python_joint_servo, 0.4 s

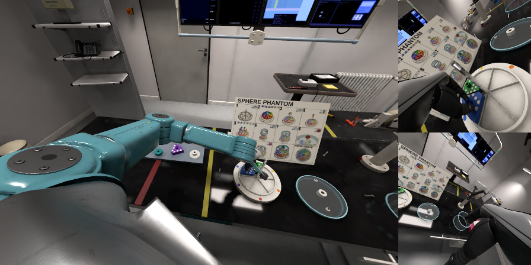R joints 25 116 11 123 110 -73 36, 341 -356 427, 0 0 -100, 100 0 0, 96, tips 15 -12 123, 21 106 124, 4 106 125. L joints 64 32 -82 105 30 -77 72, 487 99 62, 0 2 -100, -100 8 0, 1, tips 16 -37 124, 16 -61 125, 6 -45 63. Torso joints 451. Base. Head 39 42. Camera 94 53 565, 58 47 -67, 63 -77 0
right.servo_j([0.444, 2.030, 0.192, 2.155, 1.913, -1.270, 0.632])
right.gripper.move(0.096)
right.move_thumb(0.015, -0.012, 0.123)
right.move_index(0.021, 0.106, 0.124)
right.move_middle(0.004, 0.106, 0.125)
left.servo_j([1.114, 0.555, -1.438, 1.840, 0.516, -1.340, 1.254])
left.gripper.move(0.001)
left.move_thumb(0.016, -0.037, 0.124)
left.move_index(0.016, -0.061, 0.125)
left.move_middle(0.006, -0.045, 0.063)
torso.move(0.451)
base.move(0.000, 0.000, 0.000)
head.move(0.687, 0.731)

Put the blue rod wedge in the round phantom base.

left.servo_j([1.098, 0.575, -1.429, 1.842, 0.516, -1.299, 1.258])
left.gripper.move(0.000)
left.move_thumb(0.016, -0.040, 0.123)
left.move_index(0.016, -0.057, 0.124)
